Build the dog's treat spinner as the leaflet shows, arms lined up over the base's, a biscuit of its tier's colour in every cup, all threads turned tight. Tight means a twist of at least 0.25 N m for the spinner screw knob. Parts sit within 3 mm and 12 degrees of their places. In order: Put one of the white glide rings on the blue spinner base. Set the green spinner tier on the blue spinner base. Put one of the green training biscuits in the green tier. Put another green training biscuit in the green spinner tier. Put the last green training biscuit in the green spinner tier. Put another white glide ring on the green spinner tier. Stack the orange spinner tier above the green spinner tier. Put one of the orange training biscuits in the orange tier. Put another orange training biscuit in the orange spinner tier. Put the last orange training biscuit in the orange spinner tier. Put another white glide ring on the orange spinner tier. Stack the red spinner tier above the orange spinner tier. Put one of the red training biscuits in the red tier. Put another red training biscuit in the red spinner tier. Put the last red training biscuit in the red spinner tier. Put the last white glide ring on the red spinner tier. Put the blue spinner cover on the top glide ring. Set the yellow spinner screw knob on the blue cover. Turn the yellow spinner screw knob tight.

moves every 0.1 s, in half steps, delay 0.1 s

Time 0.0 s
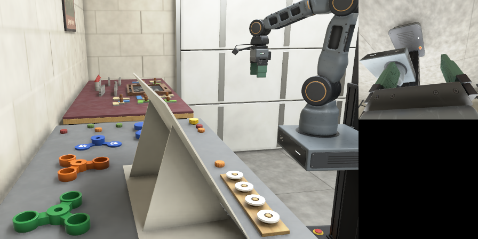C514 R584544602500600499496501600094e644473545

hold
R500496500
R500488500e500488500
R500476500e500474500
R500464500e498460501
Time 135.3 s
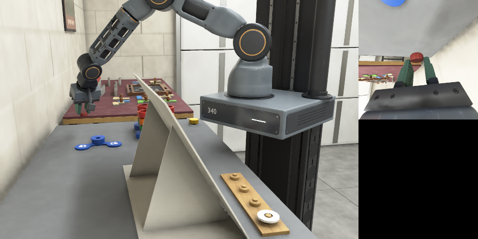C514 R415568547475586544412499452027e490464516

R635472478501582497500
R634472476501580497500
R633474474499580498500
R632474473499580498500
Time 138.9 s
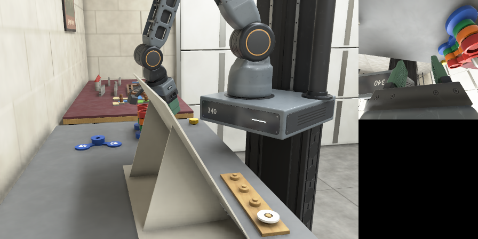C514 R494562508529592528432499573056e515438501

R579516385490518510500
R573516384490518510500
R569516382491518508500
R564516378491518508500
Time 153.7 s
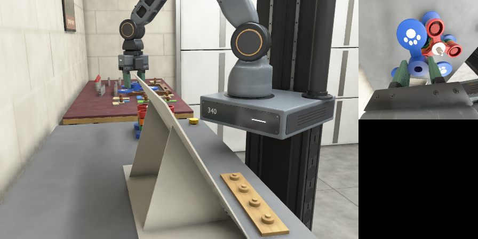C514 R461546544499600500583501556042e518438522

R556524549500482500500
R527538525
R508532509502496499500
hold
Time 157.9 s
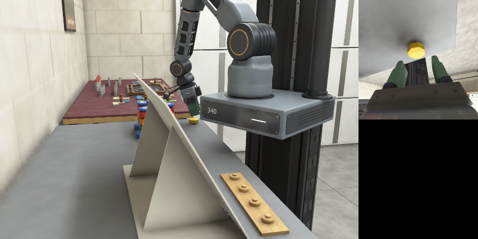C514 R517580580531595497511500599058e521453556

hold
hold
R502520499
R502540496
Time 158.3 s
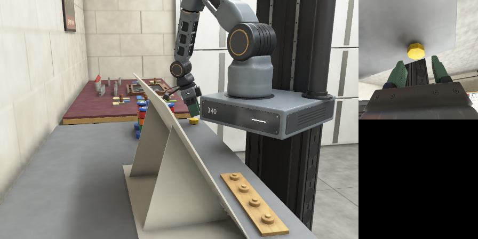C514 R517580580531595497510500599058e521453556

R501544497
R500534500
R500520500
hold
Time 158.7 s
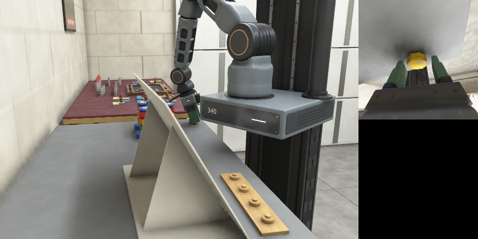C514 R517589579531595497511500599058e518460560

hold
R500500500501500502472
R500500500
hold
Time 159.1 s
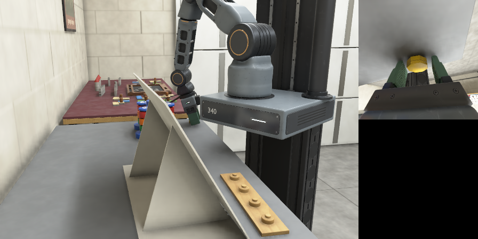C514 R517589579530595497510500599058e518460560

hold
hold
hold
hold
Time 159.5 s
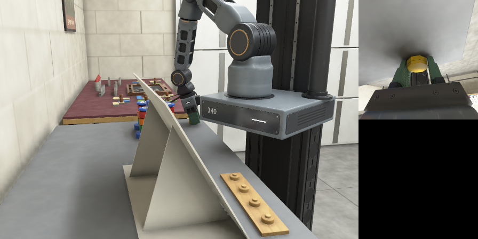C514 R517589579530595497510500599041e518460560

hold
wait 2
R498468497499496498500
R492434491497490499500
R470408477498466501500
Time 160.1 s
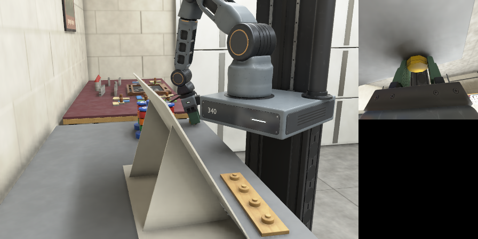C514 R517587579531595497510500600040e518458559

R450402459500440500500
R431404445499418498500
R421414438499406498500
R417420436500400500500
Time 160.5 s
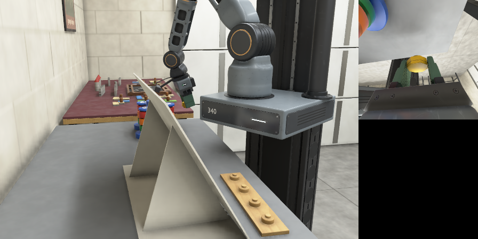C514 R508567572529595508472500596040e521443542

R415422437500400500500
R417424436500402500500
R413426433499402498500
R416450434499404498500
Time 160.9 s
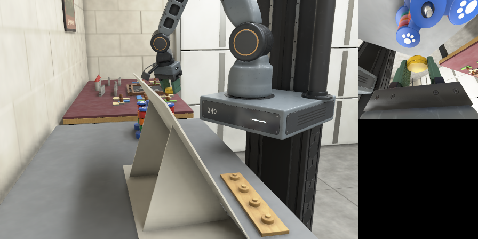C514 R491551559517595526416500554040e527434523

R419480439498408501500
R442522458498436501500
R471548479498470501500
R491542494500490500500
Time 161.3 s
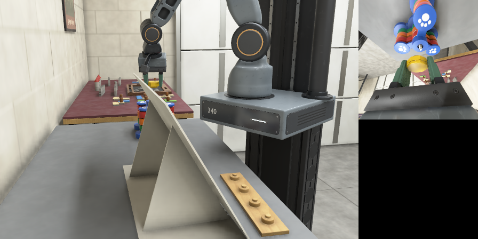C514 R476546547500595531400500498040e528432516

hold
hold
hold
hold
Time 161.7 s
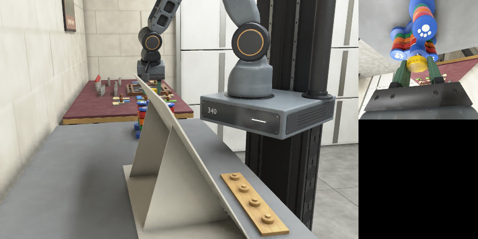C514 R475551546498595531400500493040e524434517

hold
hold
R497506514
R496510527
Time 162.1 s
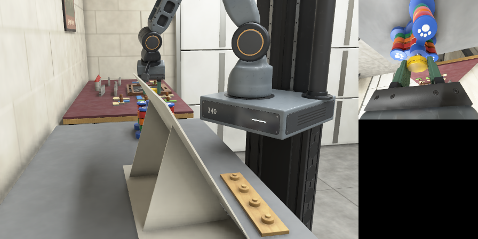C514 R475551546498595531400500493040e524434517

R498514528
R498514518
R498512508
R498510501
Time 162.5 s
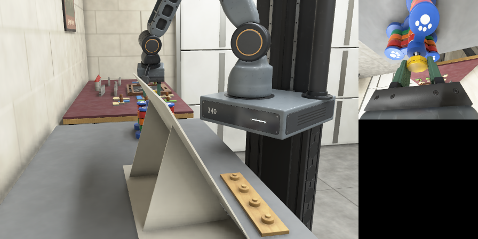C514 R474554551498595530400500493040e521436520

R500506500
R500506500
hold
hold
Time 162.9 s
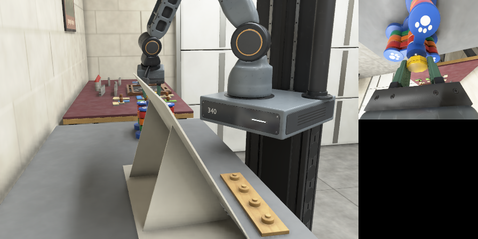C514 R474555551498595530400500493040e520437521

R500506500
R500510500500506500500
R503508501498534501500
R504502499498564501500
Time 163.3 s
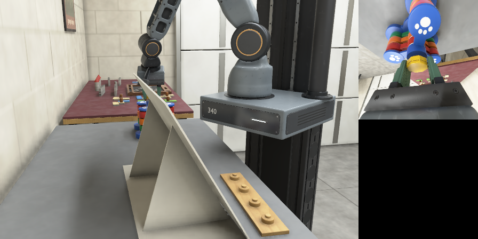C514 R474556551499595531400500497041e519437521

R504502499500580500500
R506502498500584500500
R505502497501584502500
R504502495501586502500
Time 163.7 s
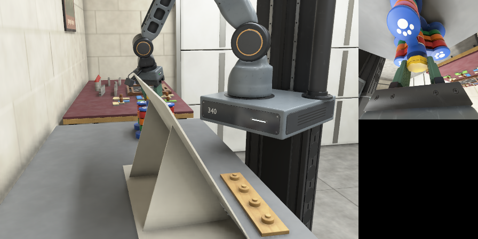C514 R476557550516595526414500551040e516439522

R504502495500586500500
R503502493500584500500
R503502493501584502500
R502502492501586502500
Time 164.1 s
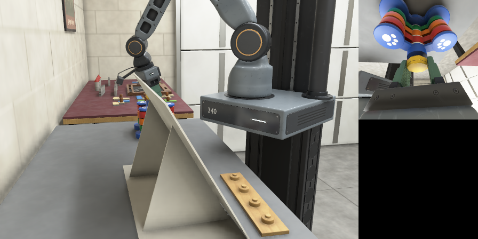C514 R477557549528595513458500591040e513442524

R500502493500586500500
R499502491501586502500
R497502492501584502500
R496502491500584500500
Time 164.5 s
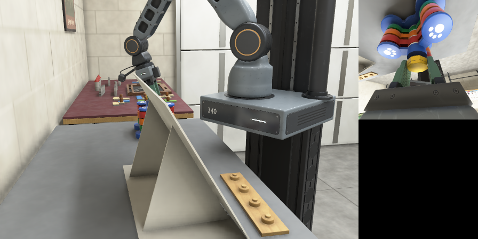C514 R477557548530595492525500597040e512443529

R494502492500584500500
R494502492500586500500
R493502493500584500500
R493502493500584500500
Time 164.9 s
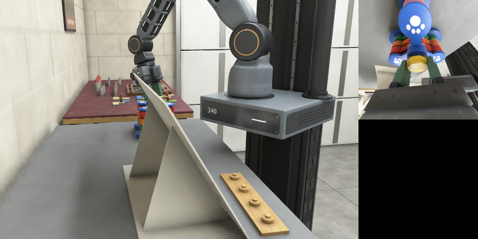C514 R476557546522595478570500571040e513444531

R491502494500586500500
R491502494500586500500
R491502497501584502500
R491502497500584500500
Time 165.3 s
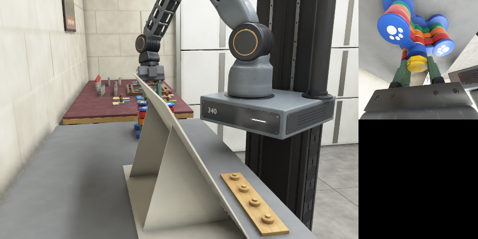C514 R475557546504595469599500512040e517442533

R490502500498586501500
R490502500498586501500
R490502500500586500500
R491502501500578500500
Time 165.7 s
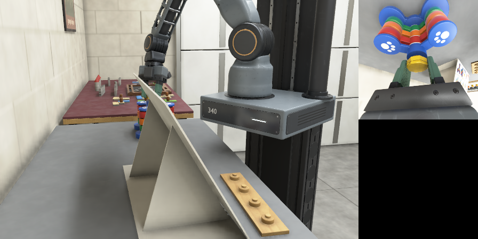C514 R473557546488595472592500460040e520440533

R493502500500550500500
R496502498500520500500
hold
hold
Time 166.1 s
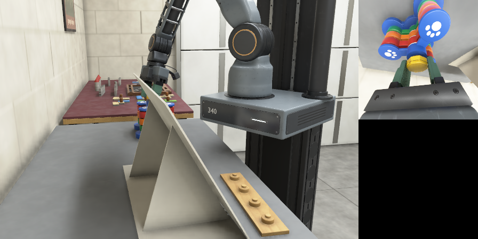C514 R473557546480595477575500434040e522438531

hold
R498500497500500500512
hold
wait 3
R499500503
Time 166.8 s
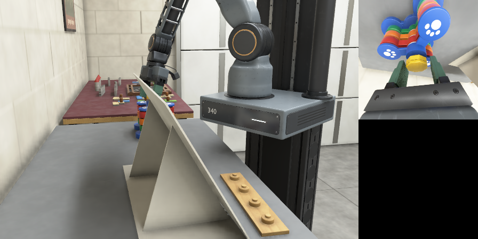C514 R472557546480595477575500434052e522438531

R501500502500496500500
R504500502506468498500
R507500503513438494500
R509502503516422491500
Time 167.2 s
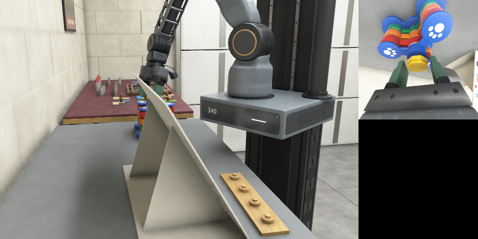C514 R473557546487596477588501453052e521439531

R508502504517418493500
R506502505517418496500
R503502505516418499500
R503502505518420502500
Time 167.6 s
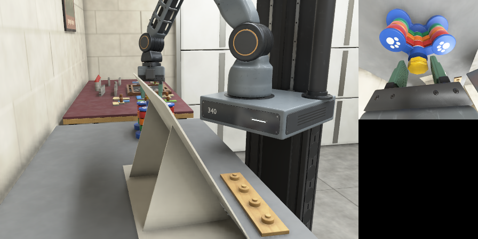C514 R474557547500599484600500503052e519439530

R501502504518420505500
R501500504516422506500
R498500504513418508500
R498500501507418507500
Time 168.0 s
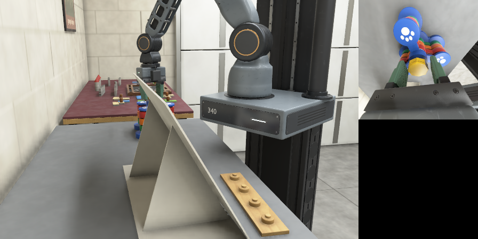C514 R474557548501600498577500564052e519438527

R500500500504420502500
R500500500503418501500
R500500500500418500500
R500500500500418500500
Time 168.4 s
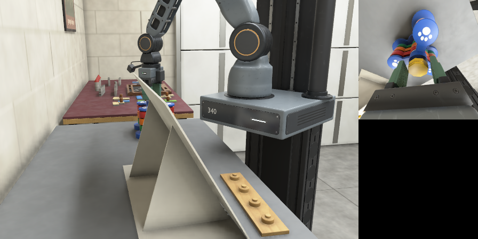C514 R474557548500600500536500593052e519438526

R500500500500420500500
R500500500500420500500
R500500500500418500500
R500500500500418500500
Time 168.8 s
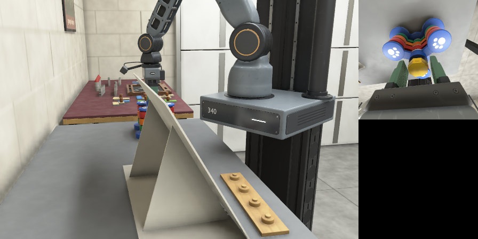C514 R474557548500600500471500596052e519438526

R500500500500420500500
R500500500500420500500
R500500500500418500500
R500500500500418500500
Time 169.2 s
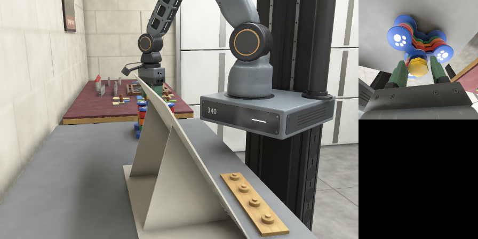C514 R474557548500600500428500569052e519438526

R500500500502418499500
R500500500502418499500
R500500500500418500500
R500500500500418500500
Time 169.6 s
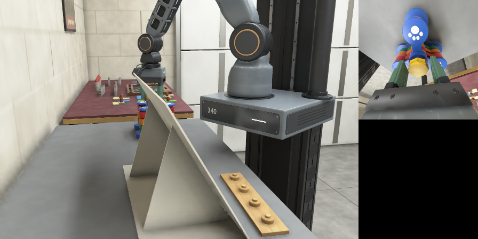C514 R474557548500600500401500517052e519438526

R500500500500420500500
R500500500500418500500
R500500500500418500500
R500500500500418500500
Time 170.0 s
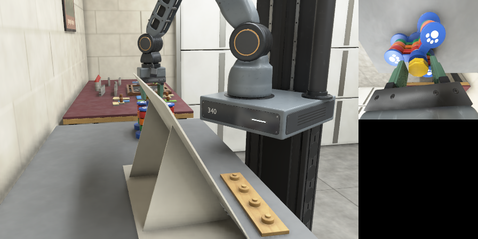C514 R474557548500600500409500459052e519438526

R500500500500424500500
R500498500500452500500
R500498500500482500500
R500500500
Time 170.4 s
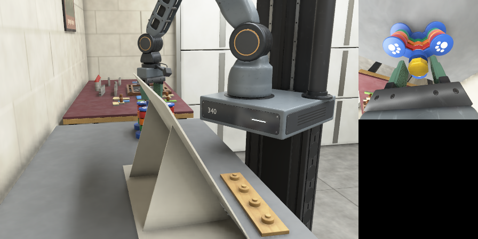C514 R474557549500600500434500425052e519438526

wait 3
R500500500500500500478
hold
R499500498
hold
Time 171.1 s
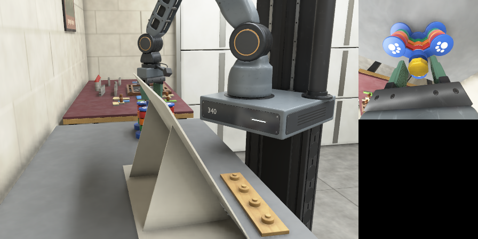C514 R474557549500600500435500424052e519438526

hold
hold
R499500498500524500500
R499500498500568500500
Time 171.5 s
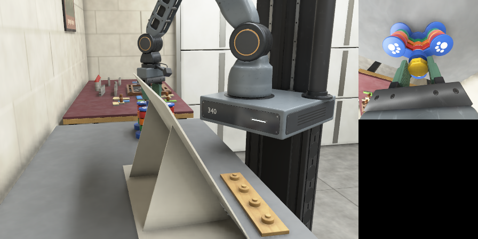C514 R474557548500600500435500424040e519438526

R499500498500604500500
R499500498500616500500
R499500498500616500500
R499500498500616500500
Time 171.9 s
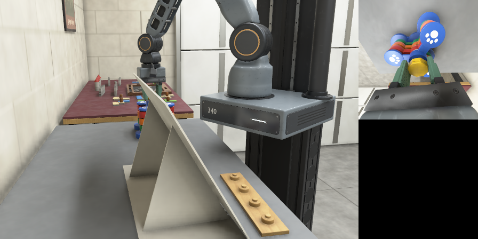C514 R474557548500600500403500477040e519438526

R499500498500618500500
R499500498500618500500
R499500498500616500500
R499500498500616500500
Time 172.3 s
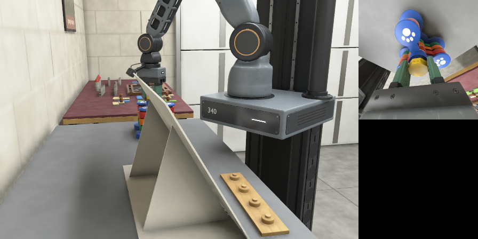C514 R474557548500600500417500556040e519438526

R499500498500618500500
R499500498500618500500
R499500498500616500500
R499500498501616502500
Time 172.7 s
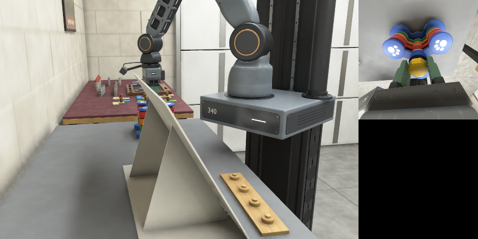C514 R474558548500600500486500599040e519438526

R499500498501618502500
R498500501500618500500
R498500501500616500500
R498500501500618500500
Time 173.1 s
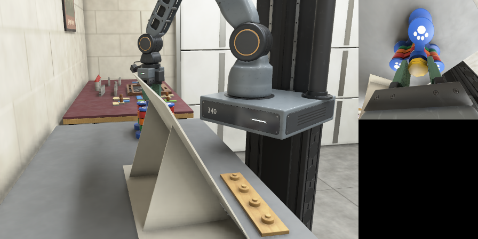C514 R474558548500600500564500577040e519438526

R498500501500618500500
R498500501501616502500
R498500501501616502500
R500500500500616500500
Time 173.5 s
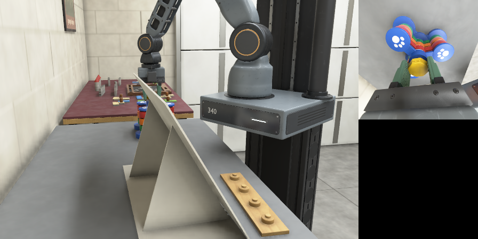C514 R474558548500600500600500503040e519438526

R500500500500614500500
R500500500500616500500
R500500500500616500500
R500500500500616500500
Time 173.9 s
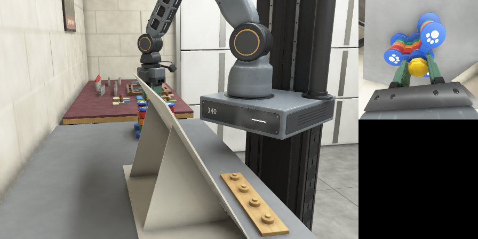C514 R474558548500600500562500422040e519438527

R500500500500618500500
R500500500500618500500
R500500500500592500500
R500500500500548500500
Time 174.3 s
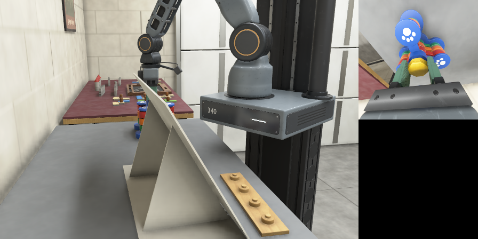C514 R474558548500600500494500400040e519438527

hold
hold
R500500500500500500510
hold
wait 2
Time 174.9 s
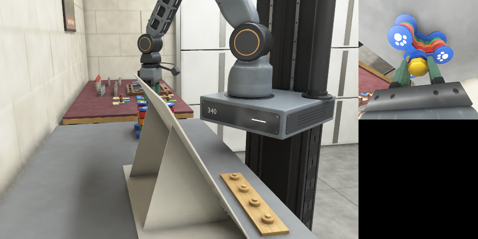C514 R474558548500600500473500404040e519438527

hold
hold
R500500500500492500500
R500500500500456500500
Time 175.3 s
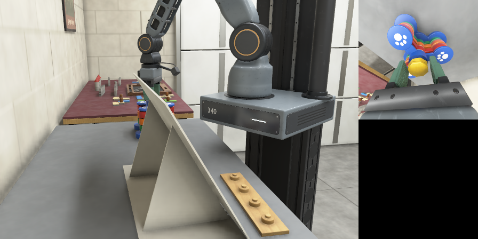C514 R474558548500600500473500404050e519438527

R500500500500416500500
R499500498500396500500
R499500498500392500500
R500500500500390500500
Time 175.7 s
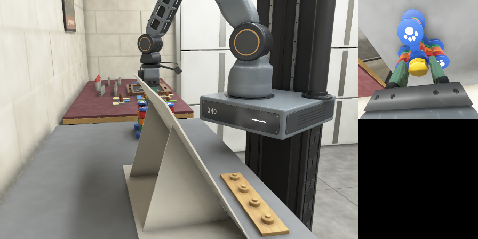C514 R474558548500600500522500402050e519438527

R501500502500390500500
R501500502500390500500
R500500500500392500500
R500500500500390500500
